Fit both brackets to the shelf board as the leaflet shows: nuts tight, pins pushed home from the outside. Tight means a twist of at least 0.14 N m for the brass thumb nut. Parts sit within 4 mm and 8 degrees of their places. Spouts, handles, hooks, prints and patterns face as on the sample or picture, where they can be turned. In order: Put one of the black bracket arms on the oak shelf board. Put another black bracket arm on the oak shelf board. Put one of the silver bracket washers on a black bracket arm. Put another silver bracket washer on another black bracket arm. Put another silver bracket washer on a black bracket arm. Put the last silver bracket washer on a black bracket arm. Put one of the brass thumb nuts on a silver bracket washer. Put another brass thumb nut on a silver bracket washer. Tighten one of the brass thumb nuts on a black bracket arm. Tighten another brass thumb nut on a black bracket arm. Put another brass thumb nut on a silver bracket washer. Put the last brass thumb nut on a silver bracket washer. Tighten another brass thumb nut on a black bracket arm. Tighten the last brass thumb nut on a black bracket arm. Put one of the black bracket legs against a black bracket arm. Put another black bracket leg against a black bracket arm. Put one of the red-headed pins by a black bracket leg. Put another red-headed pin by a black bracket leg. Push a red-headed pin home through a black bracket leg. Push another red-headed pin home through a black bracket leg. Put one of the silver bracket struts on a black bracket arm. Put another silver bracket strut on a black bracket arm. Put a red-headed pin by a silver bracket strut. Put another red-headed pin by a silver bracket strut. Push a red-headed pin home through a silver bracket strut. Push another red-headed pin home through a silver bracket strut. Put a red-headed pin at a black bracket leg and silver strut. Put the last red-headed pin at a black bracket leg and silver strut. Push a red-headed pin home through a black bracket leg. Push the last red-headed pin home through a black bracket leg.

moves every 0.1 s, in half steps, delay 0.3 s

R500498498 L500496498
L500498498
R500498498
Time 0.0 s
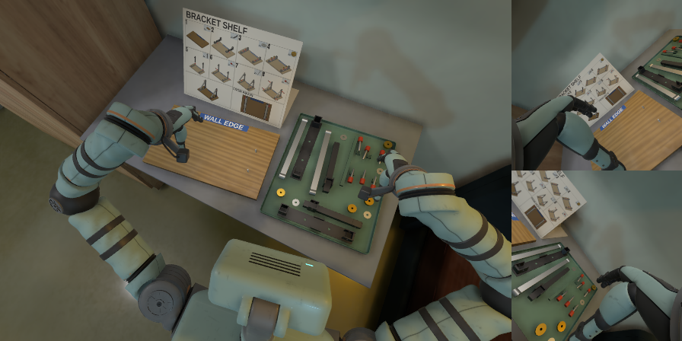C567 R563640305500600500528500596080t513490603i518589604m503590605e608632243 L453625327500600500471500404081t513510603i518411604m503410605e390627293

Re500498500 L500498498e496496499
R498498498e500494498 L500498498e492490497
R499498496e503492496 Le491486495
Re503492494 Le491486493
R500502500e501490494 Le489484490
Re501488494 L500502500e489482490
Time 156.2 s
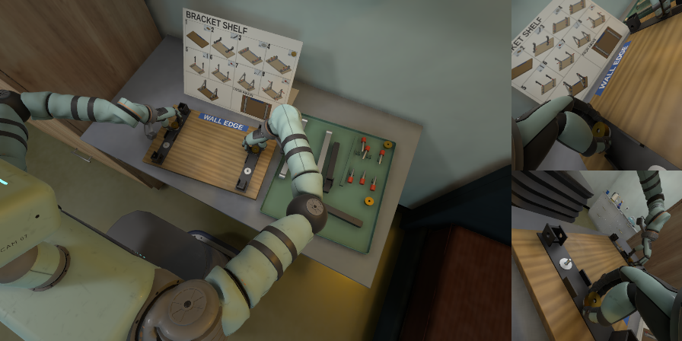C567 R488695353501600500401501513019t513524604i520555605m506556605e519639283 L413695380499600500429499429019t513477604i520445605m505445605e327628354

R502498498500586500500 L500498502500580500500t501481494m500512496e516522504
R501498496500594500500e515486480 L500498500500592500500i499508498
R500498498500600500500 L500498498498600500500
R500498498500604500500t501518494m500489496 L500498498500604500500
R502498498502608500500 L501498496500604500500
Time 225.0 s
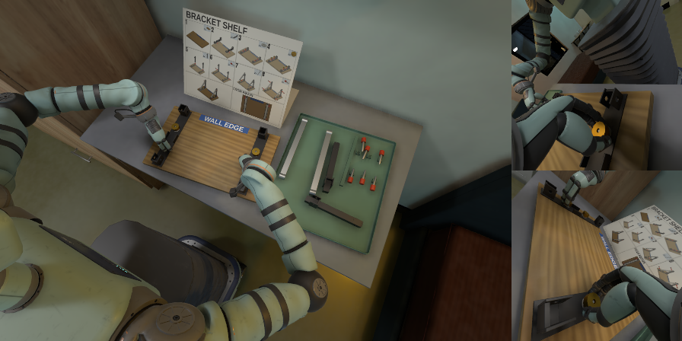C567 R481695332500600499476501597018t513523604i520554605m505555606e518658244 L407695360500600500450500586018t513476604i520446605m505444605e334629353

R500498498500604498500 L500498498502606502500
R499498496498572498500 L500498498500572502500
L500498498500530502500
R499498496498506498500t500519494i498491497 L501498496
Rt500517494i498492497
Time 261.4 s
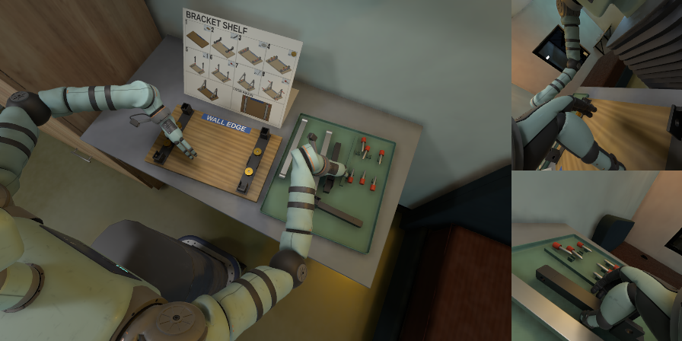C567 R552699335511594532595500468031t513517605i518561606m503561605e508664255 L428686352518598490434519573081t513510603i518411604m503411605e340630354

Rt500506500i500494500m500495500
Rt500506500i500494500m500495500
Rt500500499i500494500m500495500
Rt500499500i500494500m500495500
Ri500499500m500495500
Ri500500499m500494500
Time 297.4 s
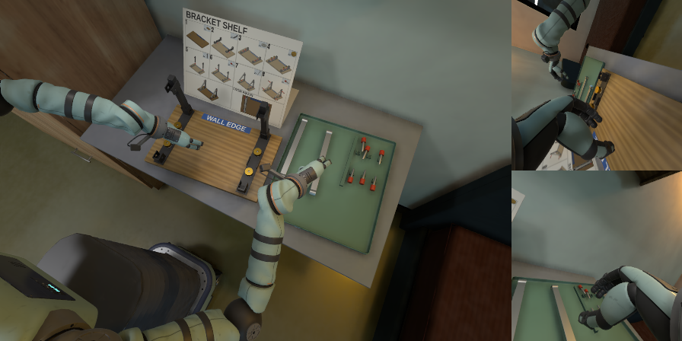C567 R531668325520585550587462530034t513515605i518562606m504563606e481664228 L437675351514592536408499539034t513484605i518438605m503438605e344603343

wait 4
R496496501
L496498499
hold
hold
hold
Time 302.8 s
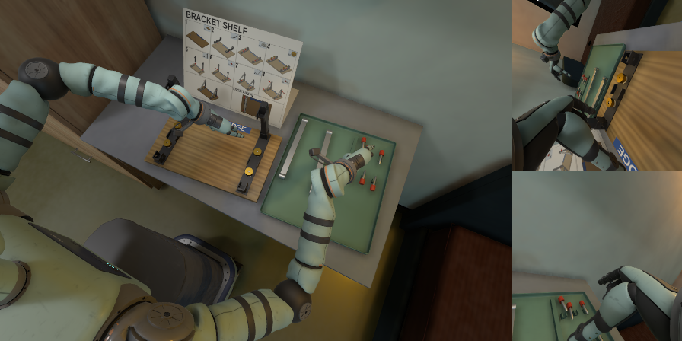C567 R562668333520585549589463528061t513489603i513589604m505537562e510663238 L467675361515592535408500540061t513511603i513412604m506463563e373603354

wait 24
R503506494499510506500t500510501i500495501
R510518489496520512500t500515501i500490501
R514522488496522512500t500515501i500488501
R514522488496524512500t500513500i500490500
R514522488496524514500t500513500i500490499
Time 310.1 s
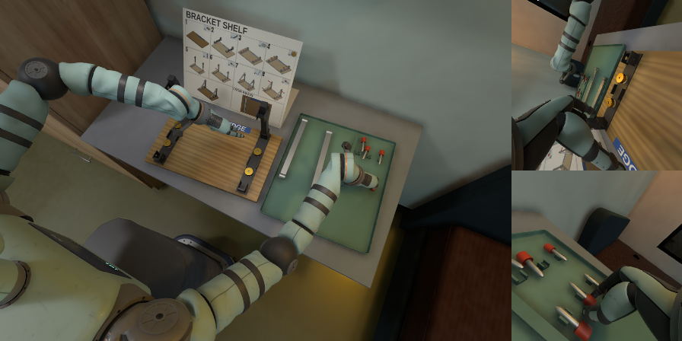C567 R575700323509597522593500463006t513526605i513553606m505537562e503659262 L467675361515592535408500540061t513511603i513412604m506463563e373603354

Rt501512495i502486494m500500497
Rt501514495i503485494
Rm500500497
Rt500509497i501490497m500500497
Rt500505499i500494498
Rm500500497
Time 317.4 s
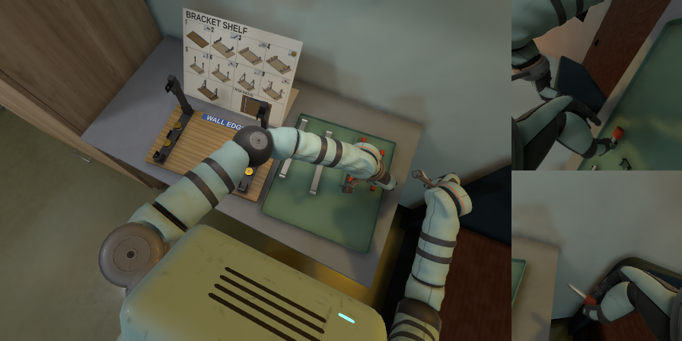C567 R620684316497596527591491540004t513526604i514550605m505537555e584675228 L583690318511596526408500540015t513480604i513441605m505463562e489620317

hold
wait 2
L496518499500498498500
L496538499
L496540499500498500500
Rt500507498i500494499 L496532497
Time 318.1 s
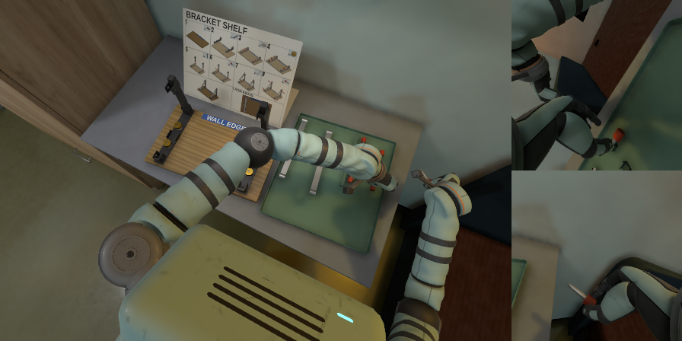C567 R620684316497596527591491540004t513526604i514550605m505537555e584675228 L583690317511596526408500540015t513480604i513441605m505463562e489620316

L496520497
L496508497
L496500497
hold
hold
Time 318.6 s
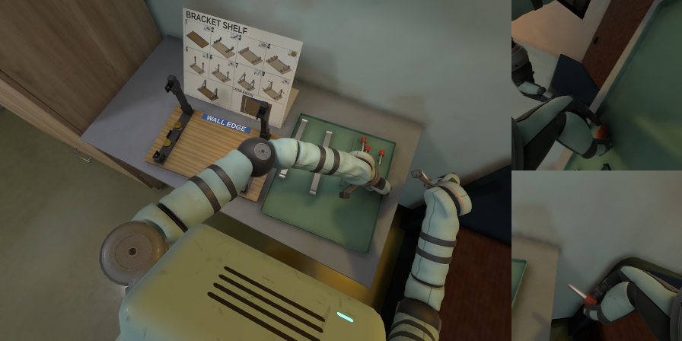C567 R620684316497596527591491540004t513527604i513551606m505537555e584675228 L583700317511596526408500539015t513480604i513441605m505463562e490628314

Lt500498500i500502500
Lt500496500i500504500
hold
L496498499t500496500i500504500
Li500504500
Lt500497500i500504500
Lt500497500i500505500
Lt500497500i501506500
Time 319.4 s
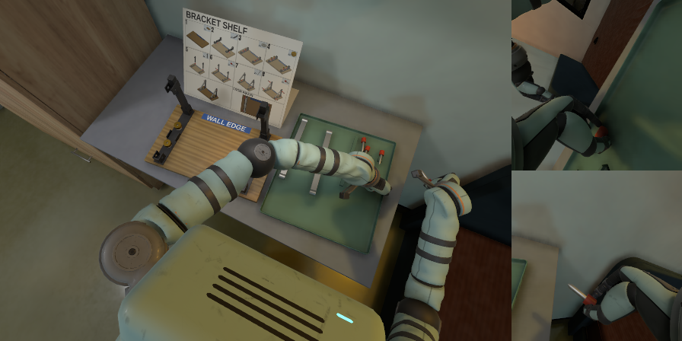C567 R619684316497596527591491540004t513527604i513551606m505537555e584675228 L583700317511596526408500539010t512476604i513444605m505463562e490628314

Lt500497501i501506500
Lt500501500
Lt500496499i501507498m500500499
Lt501490497i502511496m500500497
Lt502486495i503514494
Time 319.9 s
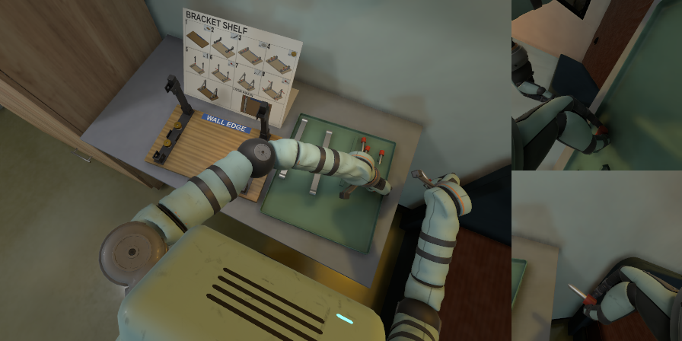C567 R619684316497596527591491540004t513527604i513551606m505537555e584675228 L583700317511596526408501539006t513473605i513447606m505463562e490628314

Li502513495m500500497
Lt501485495i502514495m500500497
hold
Lm500500497
L496494499
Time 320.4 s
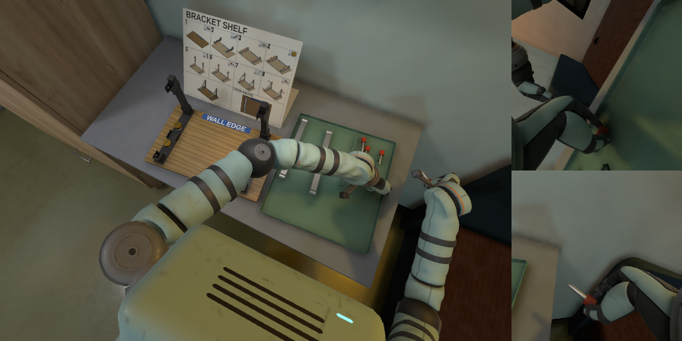C567 R619684316497596527591491540004t513527604i513551606m505537555e584675228 L583700317511596526408500539004t513473604i514450605m505463560e490628314

L496474499
L494454497500504500500t502488496i502512496m500500498e496468512
L485458490500516500500t501492498i501508498m500500498
L478470484500528500500t502494498i501507498m500500498
L474484484498534500500t501493498
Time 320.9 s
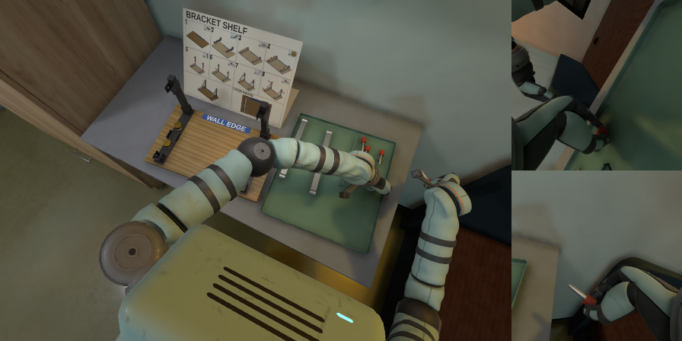C567 R620684316497596527591491540004t513527604i513551606m505537555e584675228 L583698318511596526408500539004t512472604i513450605m506463556e490626314

L474492486498536500500t501491498i501509497
L474496484500536502500t501490497i502510497
L474496482500534502500t501493498i501507498
R498496498 L476494484500534500500
L476494484498534500500
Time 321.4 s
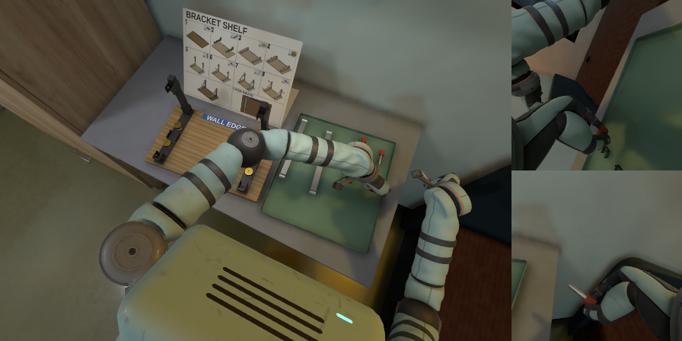C567 R619684316497596527591491540004t513527604i513551606m505537555e584675228 L579691314517596522420501560004t513473604i513449606m506463554e484626319

L474496484498534502500m500500501
L474496484500536502500
L474496484500536502500
L476496484500534502500
L476496484500534500500e507502495
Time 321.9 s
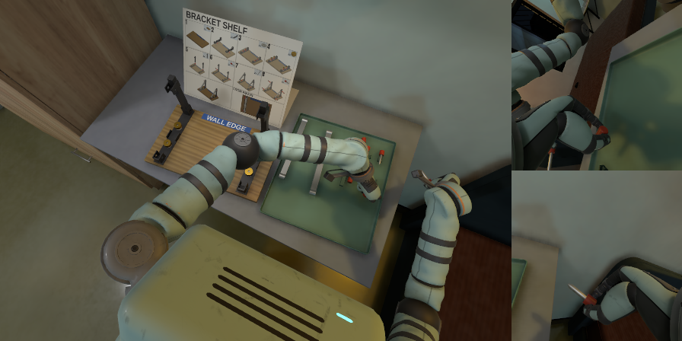C567 R620684316497596527591491540004t513527604i513551606m505537555e584675228 L573691310523596515444500583005t513473604i513449606m506463554e481632320

L476496484500534500500
L478496486500530502500
L481496489500524502500
L487496492500516502500
L493496495500508500500
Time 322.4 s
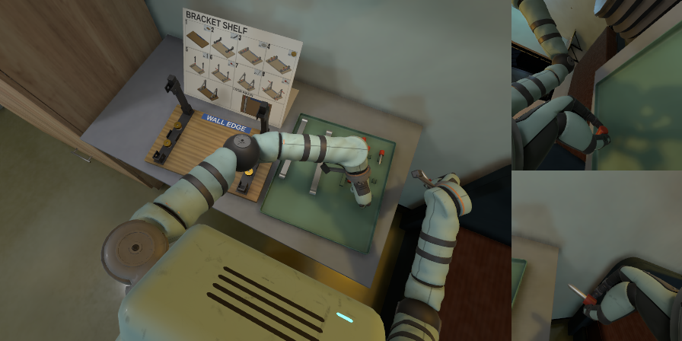C567 R620684316497596527591491540004t513527604i513551606m505537555e584675228 L567691305526596507474500597005t513473604i513449606m506463555e481633319

hold
hold
hold
hold
hold
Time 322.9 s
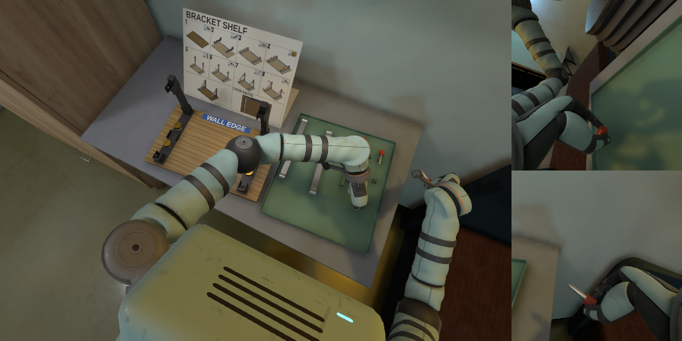C567 R620684316497596527591491540004t513527604i513551606m505537555e584675228 L565690304526597503487500599005t513473604i513449606m506463555e482634319

L496518499
L496538499500500502500
L498536500
L498522498
L496512497
L496504499500500498500
L498500500
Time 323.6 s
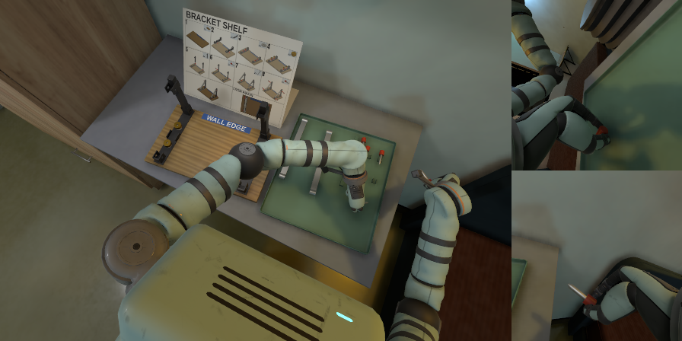C567 R620684316497596527591491540004t513527604i513551606m505537555e584675228 L565698304525597503487501599005t513473604i513449606m506463555e484637316

Rt501506499i501492498
L496496497
hold
hold
Lt501495499i501505499
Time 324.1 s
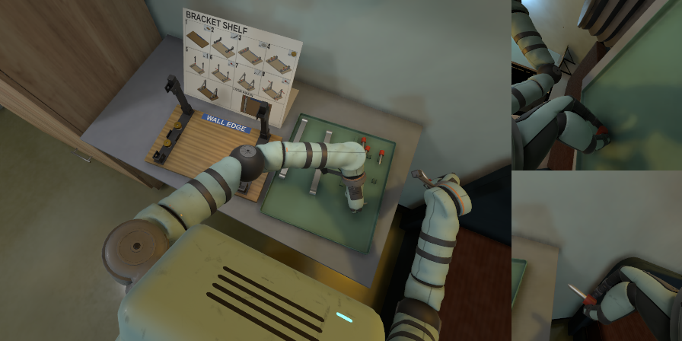C567 R620684316497596527591491540004t513527604i513551606m505537555e584675228 L565699304525597503487501599005t513473604i513449606m506463555e484639315

Lt500498500i500502500
Lt500501500i500499500
Lt500501500
Lt500502500i500498500
Lt500503500i500498500
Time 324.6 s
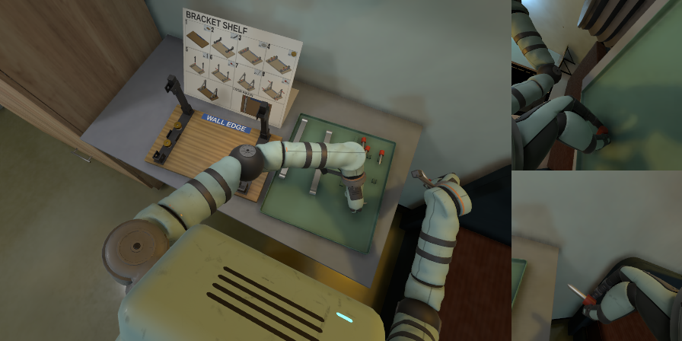C567 R620684316497596527591491540004t513526605i513550606m505537555e584675228 L565699304525597503487501599006t513474605i513448606m506463555e484639315

Lt500506500i500493500m500500501
Li500493499m500500502
hold
Lm500500505
hold
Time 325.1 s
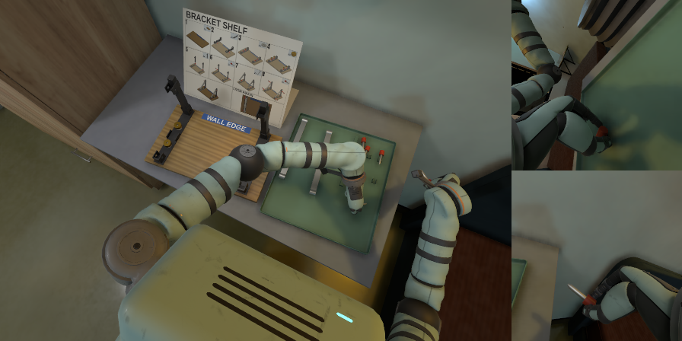C567 R620684316497596527591491540004t513526605i513550606m505537555e584675228 L565699304525597503487501599013t513478605i513444606m506463555e484639315

Lm500500505
Li500501500
L494488499
L492478499
L492474499
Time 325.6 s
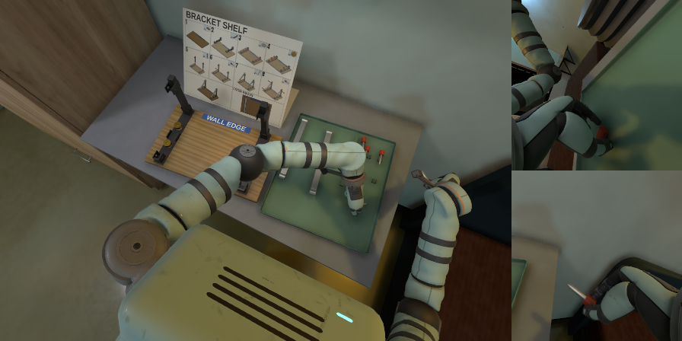C567 R620684316497596527591491540004t513526605i513550606m505537555e584675228 L565699304525597503487501599017t513481605i513440605m506463561e484639315

L492474499
L498468502
L503462507
L501470506e508480501
L500484502e506486501
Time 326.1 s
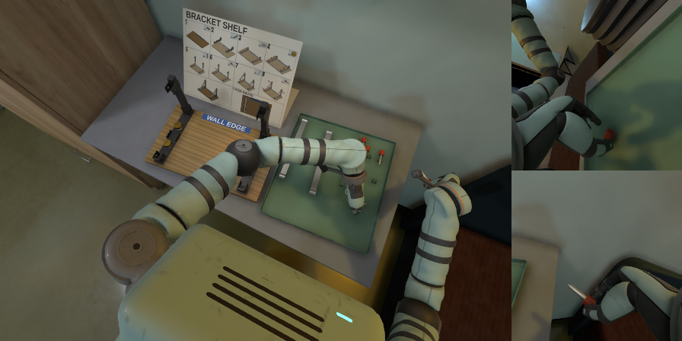C567 R620684316497596527591491540004t513526605i513550606m505537555e584675228 L564694304526597503487500599016t513481605i513441605m506463562e482637318

L498494500
hold
hold
hold
hold
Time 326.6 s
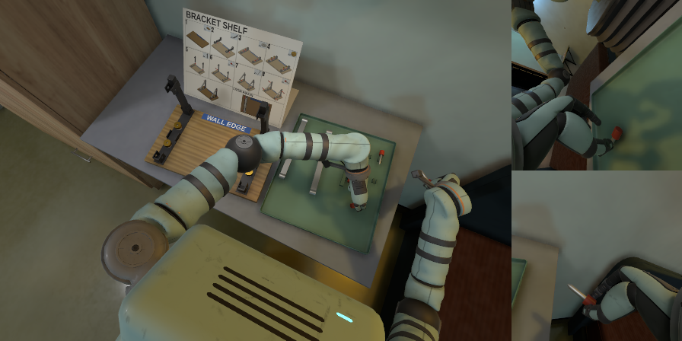C567 R620684316497596527591491540004t513526605i513550606m505537555e584675228 L565689305525597503487500599016t513481605i513441605m506463562e483633319

R498496500500498500500 L496488501496486499500
R498498502500496500500 L497480506492470499500
R498498502500494498500 L497478510490464498500
R500498502502492498500 L497478510490464500500
R500498502502494498500 L497480510492464501500
R500498502500494498500 L497482510492464499500
R500498502500494500500 L497482510490464498500
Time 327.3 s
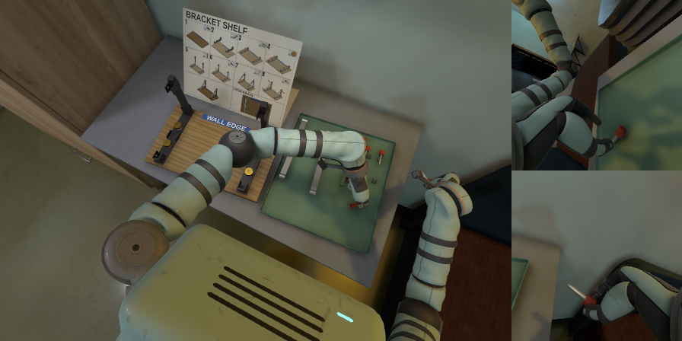C567 R620684316497596527590491543004t513526605i513550606m505537555e585674227 L565686306525597503470505595016t513481605i513441605m506463562e478632322

R500498502502494500500 L496484512490464498500e477486515
R500498502502494498500 L498484514492464499500e479480515
R498500502500494498500 L498484512492464499500e482482513
R498500502500494500500 L496488512490466498500e484482512
R500498502502492500500 L496490514492466499500
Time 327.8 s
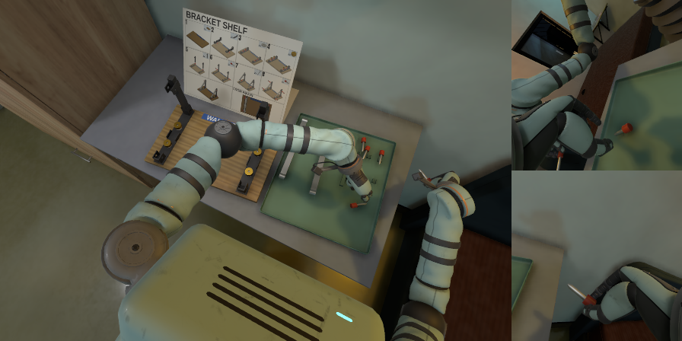C567 R620685317496596528587490548004t513526605i513550606m505537555e586674226 L564682309524597503439513578016t513481605i513441605m506463562e470629327

R500498502502492498500 L498490516492464499500
R500498502500494498500 L498492514492464499500
R500498502500494500500 L496494516492464499500
R500498502502494500500 L496494516492464499500
R500498502502494498500 L498494516492464501500
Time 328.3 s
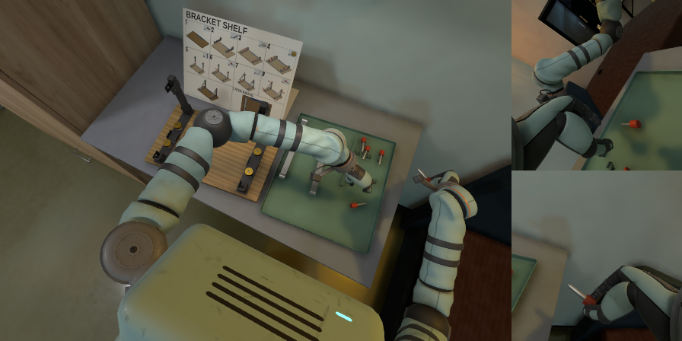C567 R621686318495596529584489553004t513526605i513550606m505537555e588673225 L564680313524597503417519552016t513481605i513441605m506463562e466621331

R498500500500494498500 L498496514490464500500e502482498
R500500502500494500500 L496498514490464498500e483532507
R499498504500494500500 L495498517492464499500e478550509
R497498504502492498500 L497496518492464499500e483548505
R498498502502494498500 L499496518492462499500
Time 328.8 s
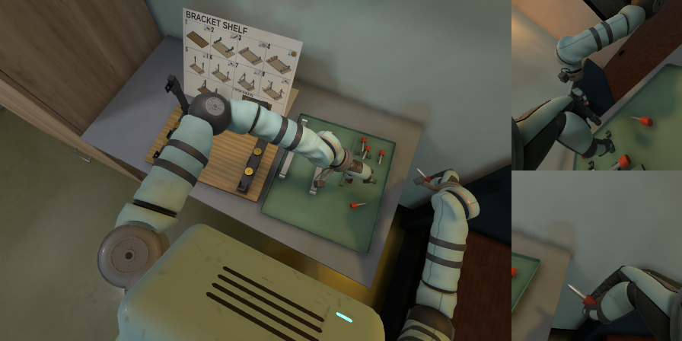C567 R621686319494595529580488558004t513526605i513550606m505537555e589672224 L564679318523597504405522520016t513481605i513441605m506463562e467610331

R500498500500494498500 L498496516492462499500
R500498500500494500500 L498496516492464499500
R500498502502494500500 L497498518492464499500
R500498502502494498500 L497498518492464499500
R500498502500494498500 L498496516492464499500
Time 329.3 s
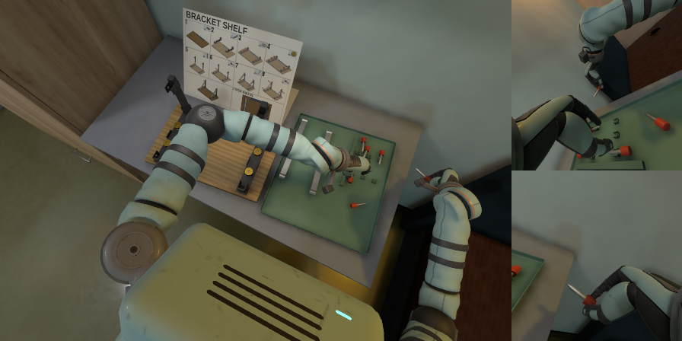C567 R621687320493595529577487563004t513526605i513550606m505537555e590672223 L564679323522597504404523485016t513481605i513441605m506463562e462622332

R500498502500494500500 L498498516494464499500
R498498502502492500500 L498498516494464499500
R498498502502494498500 L498496516492464499500
R500498502500494498500 L497498518492464499500
R500498502500494500500 L497498518494464499500e518506491
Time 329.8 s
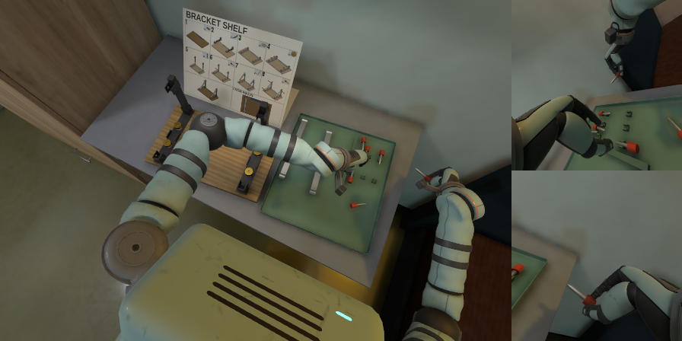C567 R622688321491595529573486567004t513526605i513550606m505537555e592671223 L564679328522598504415521452016t513481605i513441605m506463562e463628331

R498498502 L498500514494464499500e522504489
R498498502500496498500 L498502514494464499500
R498498500500496498500 L498504512492464499500
R498496500 L496504514492464499500
R498496500502498500500 L496506514494464499500
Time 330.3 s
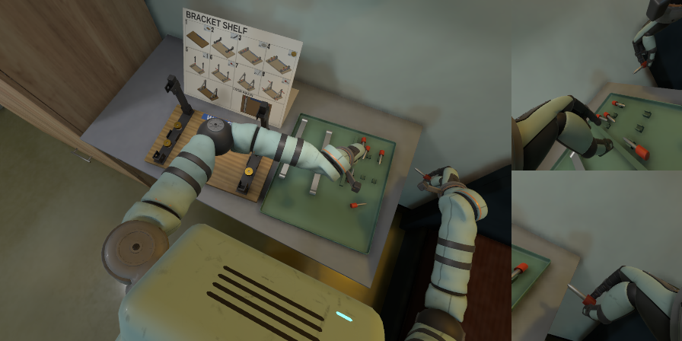C567 R622688322490595530569485571004t513526605i513550606m505537555e593670222 L564680333521598504437517424016t513481605i513441605m506463562e467630329

R498496502 L498508512494464499500
R498498500500498500500 L498510512492464499500
L497510510494464499500
R498496500500498500500 L497510508494464499500e530504478
L497512510494464499500e532502479
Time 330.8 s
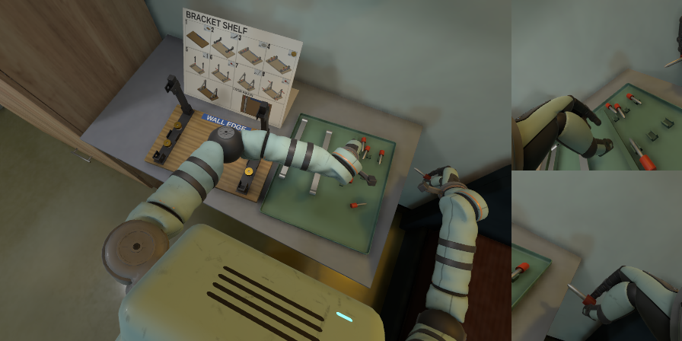C567 R622689322490595530567484572004t513526605i513550606m505537555e593670222 L564682337521598504466511406016t513481605i513441605m506463562e473634325

L497514510494464499500
L497514508492464499500
L497512508494466499500
L497512506496472499500
L498506502496482499500
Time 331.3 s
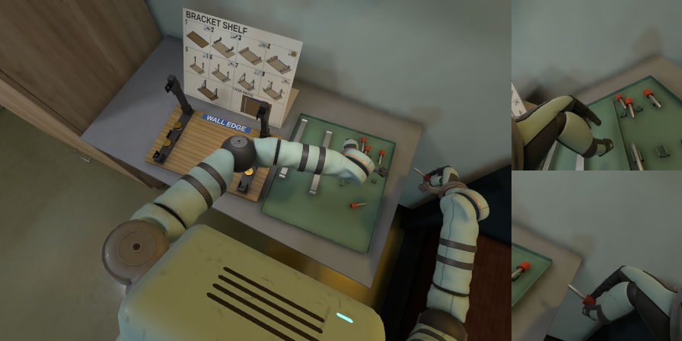C567 R622689322489595530566485573004t513526605i513550606m505537555e593669222 L564686340520598505500505400016t513481605i513441605m506463562e480636319

L498500500498492500500
R496496499 L496498499
L496498499
hold
hold
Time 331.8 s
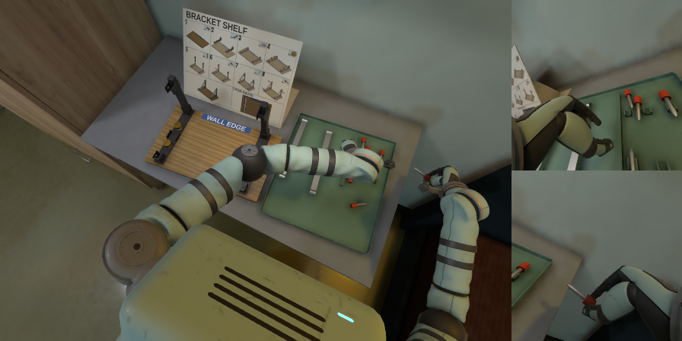C567 R622689322489595530566485573004t513526605i513550606m505537555e593669222 L564689342519598504522500402016t513481605i513441605m506463562e486637314

hold
hold
hold
R498496498
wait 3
B497498500
B487493500
B474486500
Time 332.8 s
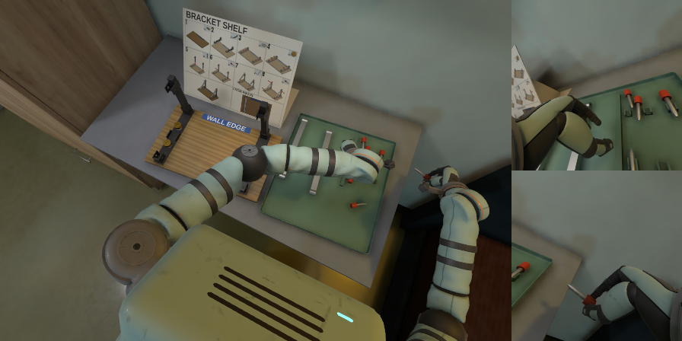C567 R622689322489595530566485573004t513526605i513550606m505537555e593669222 L564690342519598504522500402016t513481605i513441605m506463562e486637314

B462479500
B454474500
B452473500
B455475500
B462479501
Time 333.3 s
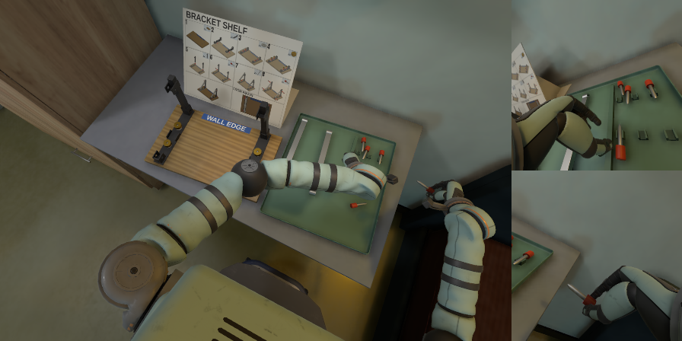C567 R622689308489595530566485573004t513526605i513550606m505537555e594670210 L564690328519598504522500402016t513481605i513441605m506463562e486638303

B473485501
B486493500
hold
hold
hold
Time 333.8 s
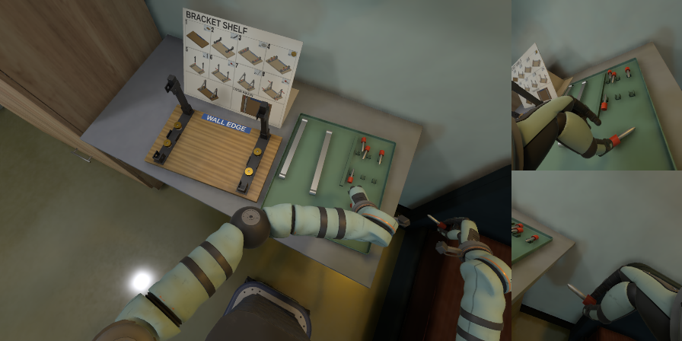C567 R623688284489595530566484573004t513526605i513550606m505537555e594669186 L565689303519598505522500402016t513481605i513441605m506463562e487637278

hold
hold
hold
hold
hold
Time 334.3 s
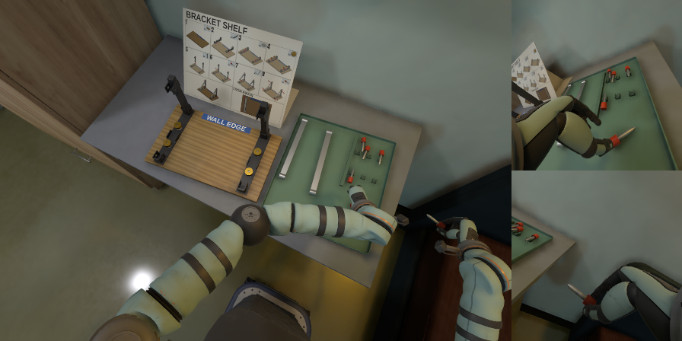C567 R623689285489595530566485573004t513526605i513550606m505537555e594669185 L565690304519598504522500402016t513481605i513441605m506463562e486638277

L498518498499504508500
L501536494498510514500
L501538494498508512500
L499530496
L496518497
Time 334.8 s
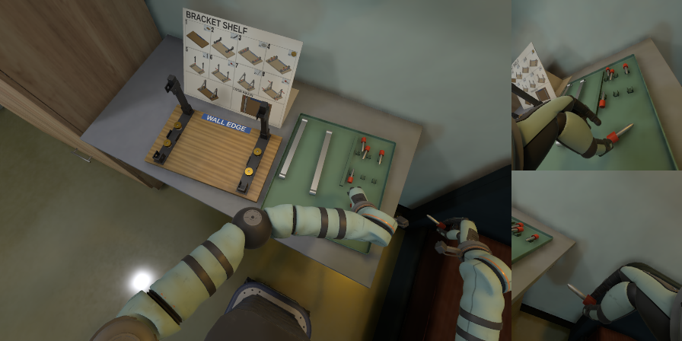C567 R623689285489595530566485573004t513526605i513550606m505537555e594669184 L565692304517598504521500402016t513481605i513441605m506463562e487638276

L496508499
hold
hold
R498496498 Lt500497500i500502500
Lt500495500i500504500
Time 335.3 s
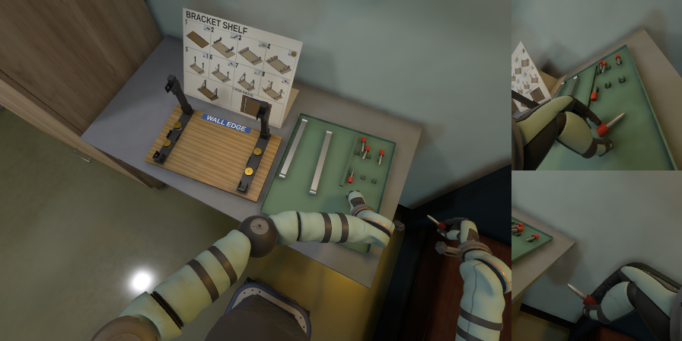C567 R623689284489595530566485573004t513526605i513550606m505537555e594669184 L565700303512599502517500402016t513481605i513441605m506463562e490640272

Lt500495500i500504500
Lt500495500i500504500
Lt500496500i500504500
Lt500496500i500504500
Lt500495500i500504500
Lt500497500i500501500
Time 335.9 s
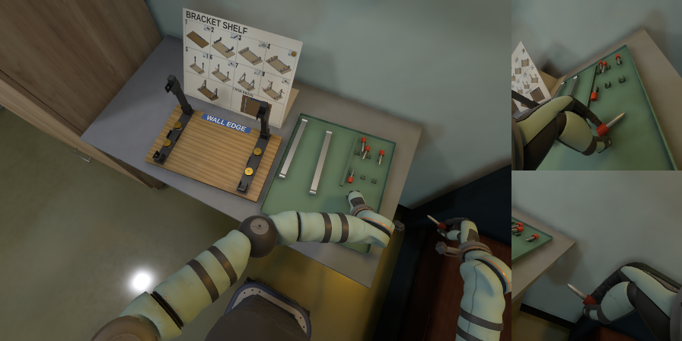C567 R623689284489595530566485573004t513526605i513550606m505537555e594669184 L565699303512599502517500402009t513476605i513445605m506463562e490640272

Lt500495498i500505498
Lt501491497i502510497m500500497
Lt501487495i502514495
Li502513496
Lm500500497
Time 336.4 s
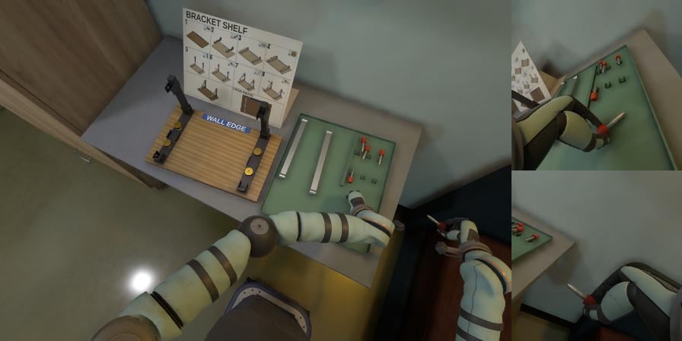C567 R623689284489595530566485573004t513526605i513550606m505537555e594669184 L565699303512599502517500402005t513472605i513447605m506463562e490640272

hold
Lm500500497
L496492497
R494496501 L496470497m500500498
R491496503500498500500 L496444499
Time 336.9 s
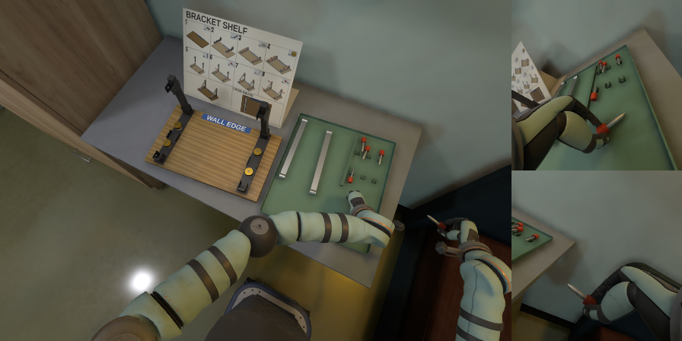C567 R623689284489595530566485573004t513526605i513550606m505537555e594669184 L565699303512599502517500402003t513471604i513449605m506463558e490640272

R489494506500496498500 L496418499m500500498
R487494506502496498500 L496400499e496454524
R487496506502494500500 L498390498m500500498
R487496508502494500500 L498388498500502500500
R484496510502494498500 L496390499
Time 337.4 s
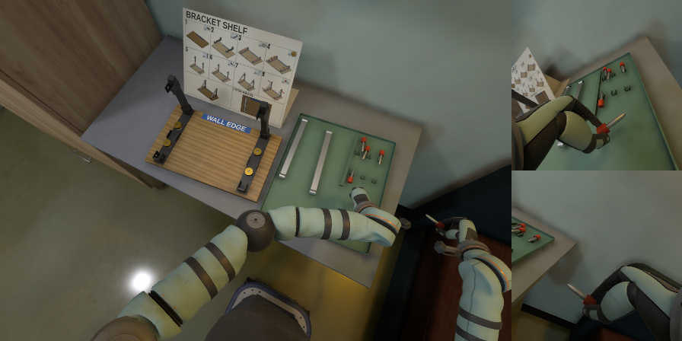C567 R622689285489595530565484574004t513526605i513550606m505537555e594669185 L565689303512599502517500402003t513471604i513449605m506463555e489637275

R482496509500494498500 L490394498
R482496511500494498500 L466412499500506502500
R480496511502492498500 L438434496500514502500
R480494513502492498500 L411462498500518502500e417492556
R480494513502494500500 L395484498502520502500
